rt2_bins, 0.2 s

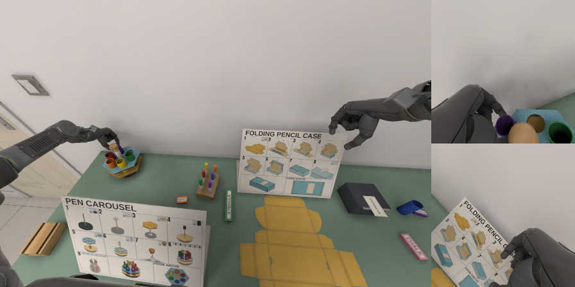R 398 -297 401, 0 0 -100, 97 26 0, 26, tips 15 19 124, 15 75 126, 7 44 74, -10 40 66, -21 39 59. L 548 542 131, 4 -21 -98, -99 -11 -2, 17, tips 14 -25 124, 15 -68 126, 7 -45 62, -11 -43 56, -22 -42 51. Base. Head 5 46. Camera 71 8 688, 69 6 -72, 9 -100 0

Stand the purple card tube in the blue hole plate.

0 128 128 128 128 128 128 186 128 128 128 128 128 128 128 128 128 128 128 128 128 128 128 128 128 124 128 128 128 252 128 128 128 128 128 128 128 128 128 128 128 128 128 128 128 128 128 128 128 128
